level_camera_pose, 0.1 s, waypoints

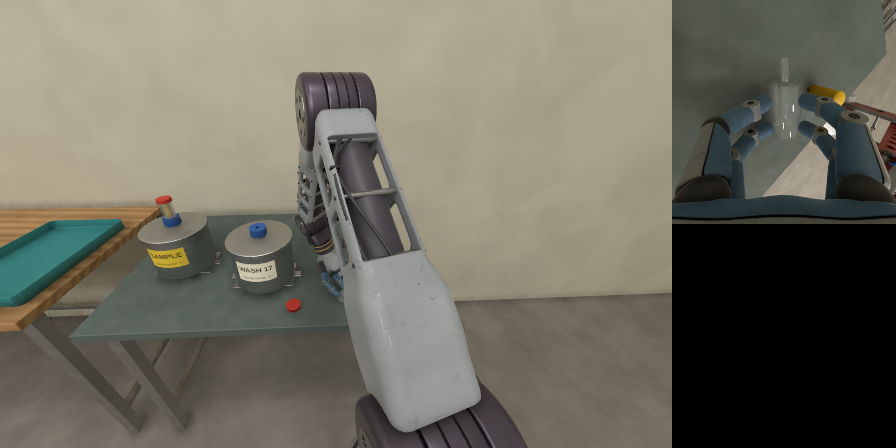R 29 582 561, 39 90 -21, 71 -44 -56, 28, tips 18 -20 146, 18 24 146, -18 25 146, -18 -22 146. Base. Head -42 31. Camera 613, 0 52 86, 100 0 0
R507646390539590479571456444028t500500500i500500500m500500500r500500500 B500500500 E500500

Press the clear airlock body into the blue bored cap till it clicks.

R507646390539590480571456445036t500496500i500504500m500504500r500496500 E501500
